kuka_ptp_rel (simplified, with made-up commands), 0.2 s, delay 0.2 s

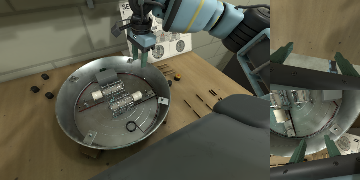R joints 123 42 -81 98 -86 100 138, 530 -215 127, 2 1 -100, 99 14 2, 48. L joints 42 100 3 128 108 -96 38, 342 412 149, 0 -1 -100, 0 -100 1, 110. Torso joints 379. Base. Head -26 52. Camera 192 -33 414, 56 -27 -78, -43 -90 0

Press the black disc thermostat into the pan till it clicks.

R: PTP_REL {A1 -1.87, A2 7.88, A3 0.59, A4 3.40, A5 -0.54, A6 -0.32, A7 -6.50}
L: PTP_REL {A1 -0.24, A2 0.08, A3 0.16, A4 -0.04, A5 0.02, A6 0.10, A7 -0.03}
